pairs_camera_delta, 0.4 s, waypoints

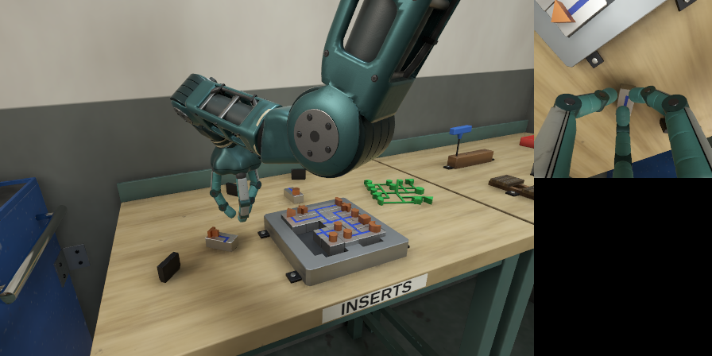R -56 68 616, 5 93 36, -66 30 -69, 18, tips 0 -18 152, 15 9 153, -15 9 153. Base. Camera 366, -5 -93 -36

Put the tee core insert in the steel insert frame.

position x=-64 y=+0 z=+12 rotation rx=+0.5 ry=+9.0 rz=+3.8 grip=-1 thumb thumb_x=+0 thumb_y=+0 thumb_z=+1 index index_x=+0 index_y=+0 index_z=+0 middle middle_x=+0 middle_y=+0 middle_z=+0 | base forward=+0 left=+0 turn_left=+0.0
